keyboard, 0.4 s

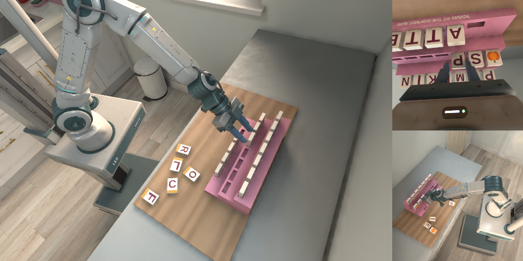R 102 599 373, 60 71 -37, 53 0 85, 40. Base. Camera 718, -9 83 55, 99 11 0

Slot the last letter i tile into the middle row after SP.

> a9 r10 w12 i4 e12 j5
